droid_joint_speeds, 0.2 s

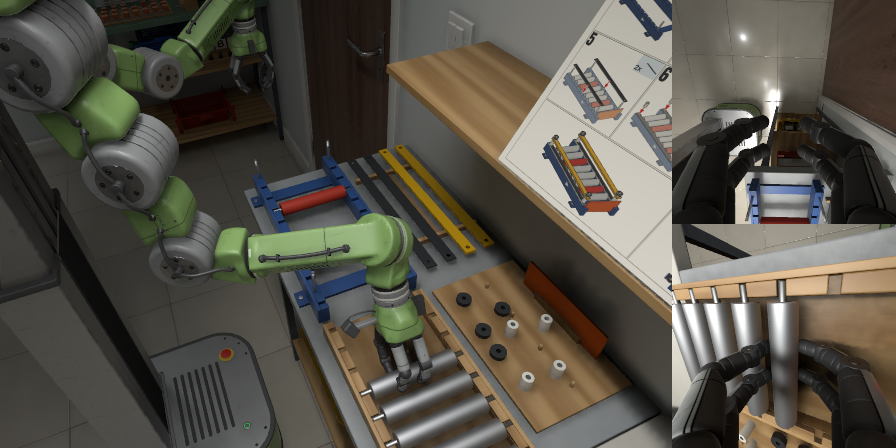R joints 25 19 -20 101 125 109 29, 438 -461 35, 0 -39 -92, 0 92 -39, 28, tips 18 -21 146, 18 23 146, -18 22 147, -18 -21 147. L joints 32 -5 52 69 66 -155 -146, 442 420 170, 0 0 -100, 100 0 0, 33, tips 18 25 147, 18 -25 147, -18 -25 147, -18 25 147. Torso joints 814. Base. Camera 190 -835 799, 25 69 -68, 92 -39 -5

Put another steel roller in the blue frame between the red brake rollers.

[0.00, 0.00, 0.00, 0.00, 0.00, 0.00, 0.00, 0.92, 0.000, 0.082, -0.038, 0.000, -0.116, -0.065, 0.000, -0.115, -0.068, 0.000, 0.117, -0.068, 0.00, 0.00, 0.00, 0.00, 0.00, 0.00, 0.00, 0.74, 0.000, 0.000, 0.000, 0.000, 0.000, 0.000, 0.000, 0.000, 0.000, 0.000, 0.000, 0.000, 0.000, 0.000, 0.000, 0.00]
